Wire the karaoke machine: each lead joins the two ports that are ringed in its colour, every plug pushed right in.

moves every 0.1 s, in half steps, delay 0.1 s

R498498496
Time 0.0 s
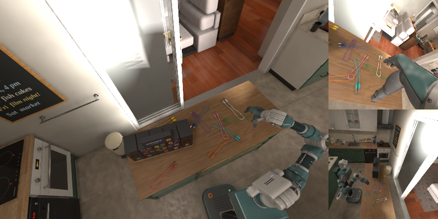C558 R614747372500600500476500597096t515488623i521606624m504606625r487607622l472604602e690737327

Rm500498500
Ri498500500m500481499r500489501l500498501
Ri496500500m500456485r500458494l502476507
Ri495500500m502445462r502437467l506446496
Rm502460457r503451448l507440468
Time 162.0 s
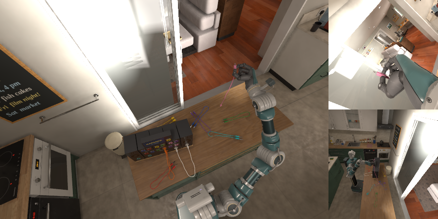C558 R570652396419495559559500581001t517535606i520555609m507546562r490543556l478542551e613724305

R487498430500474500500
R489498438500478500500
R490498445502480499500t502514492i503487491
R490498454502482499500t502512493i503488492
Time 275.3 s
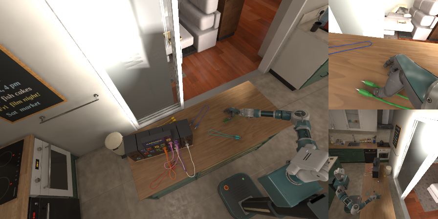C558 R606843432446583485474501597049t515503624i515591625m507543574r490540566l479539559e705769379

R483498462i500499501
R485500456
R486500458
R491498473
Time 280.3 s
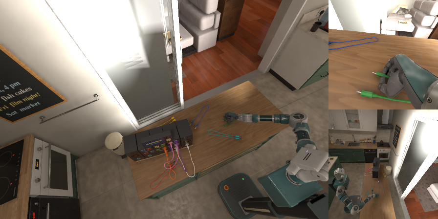C558 R602847422446583486474500597001t517534607i518557609m506543574r490540566l478538559e706777377

R498506496t501507496i501493495m500500497r500500497l501501497
R498506496t501510495i502491495
R500508496m500500497r500500497l501500497
Rm500500497r500500497
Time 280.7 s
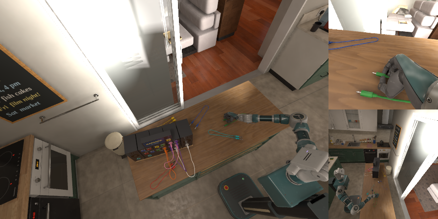C558 R602847422446583486474499596000t518534606i519556607m506543572r490540564l479539557e706777377

R498506496497500499500i501491495m500500497l500500498
Rm500500497r500500497l500500498
hold
R501508497m500500497r500500497l500501498
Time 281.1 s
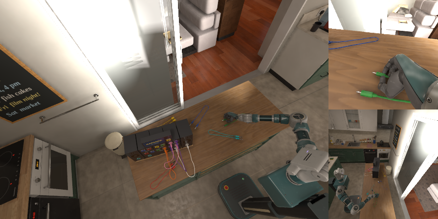C558 R602847422446583485474500596000t518535606i519556607m506543568r491540560l479539554e706777377

hold
R500506496m500500497r499501498l500501498
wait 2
R499498498t501511495i502489494m500501499r500501499l500501499
Rt502514493i503486492
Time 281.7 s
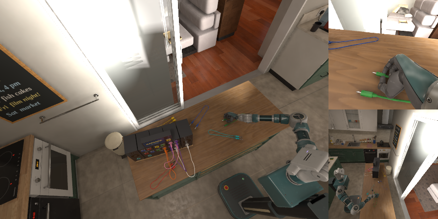C558 R602847422446583485474500596000t518535606i519556607m506543564r490541557l479541551e706777377

R498488496m500502499r500502499
R500476496t501510495i502489494
R500456496502502504500t500506497i501493496
R502442495501504506500
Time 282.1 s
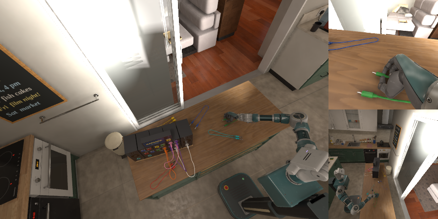C558 R602845422446583485474501596001t518535606i519556608m506545563r490543556l478542551e706775377

R501422493500504509500
R502404490502506513500
R501392488501508515500
R503386487500510518500e535464489
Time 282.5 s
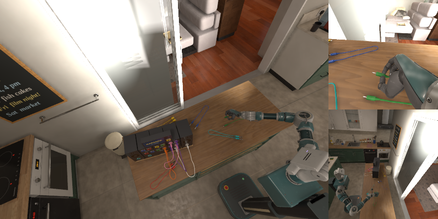C558 R602830422441580487477498597001t518534606i519556608m506545562r490543556l478542551e712771376

R501382488500510518500
R501382488502510517500
R501382488500508518500
R503384487500508518500
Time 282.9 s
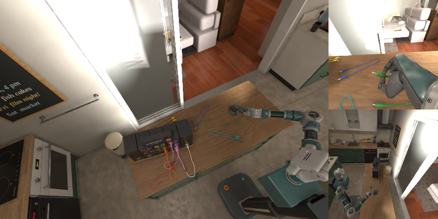C558 R602806420431572493484495599001t518534606i519556608m506545562r490543556l478542551e718764374

R500384487501508520500
R500384487502510517500e514470493
R501382488500510518500e513468495
R503382487500510518500e508468494
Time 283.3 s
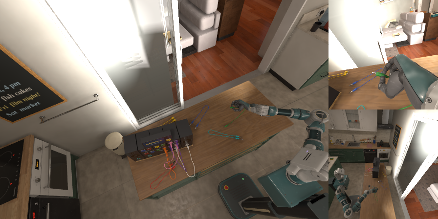C558 R603782418422562498492493599001t518534606i519556608m506545562r490543556l478542551e722759372

R502384486501508520500e506472495
R500384487503508519500e503470496
R500382487502510517500
R500384487500510518500
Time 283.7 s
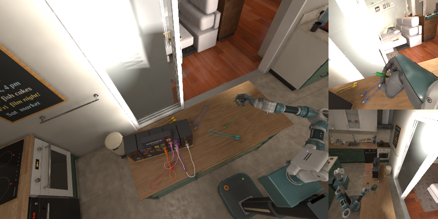C558 R603758416414552503499492600001t518534606i519556608m506545562r490543556l478542551e723752371

R500384487500510518500
R501384488502508517500
R500382487502508517500
R500382487501510520500e483460502
